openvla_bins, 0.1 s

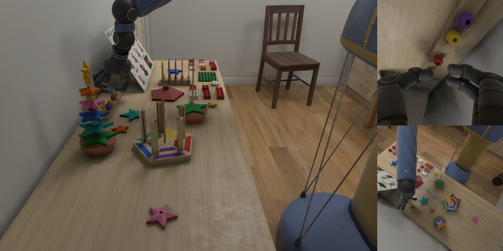R -327 -150 1200, -36 63 69, -87 4 -49, 27, tips 0 -25 158, 15 24 160, -15 24 160. Camera 1245, 0 -87 -49

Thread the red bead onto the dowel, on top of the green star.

128 134 131 128 128 128 43 128 130 128 128 126 128 128 126 128
